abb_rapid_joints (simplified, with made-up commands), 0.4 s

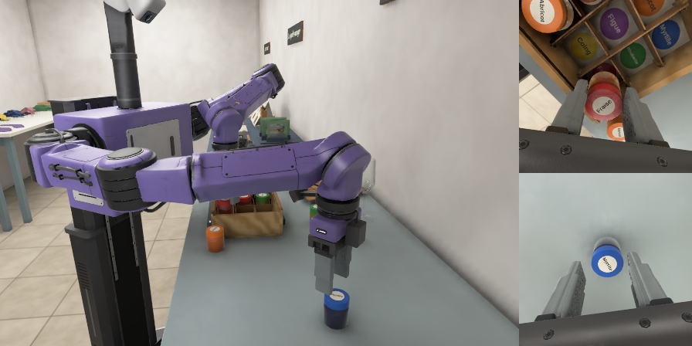R joints 91 18 96 45 -54 -117 81, 664 -178 82, 0 0 -100, 24 97 0, 51. L joints 123 31 72 130 -41 -87 13, 318 48 95, 0 0 -100, 97 -24 0, 43. Torso joints 694. Base. Camera 773 -690 434, -42 86 -30, 90 43 -1
T_ROB_R: MoveAbsJ [91.2,17.7,96.4,45.4,-54.5,-117.5,80.7], v10, fine, tool0;
T_ROB_R: g_MoveTo 51.4;
T_ROB_L: MoveAbsJ [123.3,31.2,72.5,129.6,-41.5,-87.4,12.6], v10, fine, tool0;
T_ROB_L: g_MoveTo 42.8;
Set_torso [694.0];
Set_base [0.0,0.0,0.0];

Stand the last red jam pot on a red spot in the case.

T_ROB_L: MoveAbsJ [121.2,31.4,71.1,130.3,-45.0,-85.3,11.9], v40, fine, tool0;
T_ROB_L: g_MoveTo 40.5;
